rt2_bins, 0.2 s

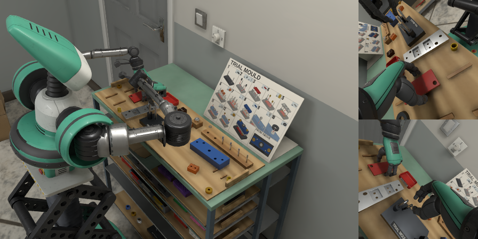R 482 51 131, 9 2 -100, 94 34 9, 17, tips 15 31 124, 24 63 126, 6 63 125, -10 40 66, -21 39 59. L 538 265 31, 1 20 -98, 1 98 20, 64, tips 15 -7 124, 23 -85 126, 6 -87 125, -10 -40 66, -21 -39 59. Base. Camera -306 -1141 1121, 49 63 -61, 79 -61 0

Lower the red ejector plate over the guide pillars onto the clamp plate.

0 128 128 128 128 128 128 210 128 128 128 128 128 128 128 128 128 128 128 128 128 128 128 128 129 130 117 128 127 73 128 128 128 128 128 128 128 128 128 128 128 128 128 128 128 128 128 128
